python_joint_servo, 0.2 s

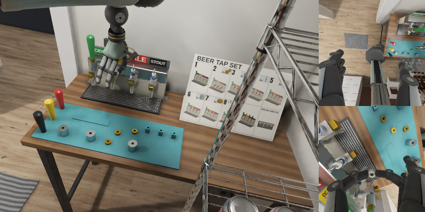R joints 86 44 -103 81 -74 0 -31, 576 -318 189, -1 0 -100, -93 38 1, 13, tips 0 -16 129, 23 80 144, 0 14 130, -23 80 144. L joints 143 19 -128 93 -71 48 -115, 537 144 544, 0 0 -100, 0 -100 0, 126, tips 0 76 145, 23 -74 147, 0 -74 147, -23 -74 147. Torso joints 899. Base. Camera -111 -552 671, 75 5 -66, 17 -98 12
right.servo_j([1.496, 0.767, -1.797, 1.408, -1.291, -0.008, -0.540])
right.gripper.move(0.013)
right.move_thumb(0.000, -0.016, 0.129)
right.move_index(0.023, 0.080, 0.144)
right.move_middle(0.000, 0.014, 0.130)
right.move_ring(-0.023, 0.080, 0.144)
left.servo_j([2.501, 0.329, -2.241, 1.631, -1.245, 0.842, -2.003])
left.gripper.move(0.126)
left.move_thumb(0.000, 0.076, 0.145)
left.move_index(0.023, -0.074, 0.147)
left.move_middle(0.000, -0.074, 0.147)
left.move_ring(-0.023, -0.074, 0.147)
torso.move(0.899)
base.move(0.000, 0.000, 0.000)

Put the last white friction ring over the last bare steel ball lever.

right.servo_j([1.573, 0.708, -1.872, 1.388, -1.280, 0.058, -0.338])
right.gripper.move(0.000)
right.move_thumb(0.000, -0.013, 0.127)
right.move_index(0.023, 0.079, 0.145)
right.move_middle(0.000, 0.008, 0.127)
right.move_ring(-0.023, 0.078, 0.144)
left.servo_j([2.504, 0.328, -2.241, 1.628, -1.248, 0.847, -2.006])
torso.move(0.897)
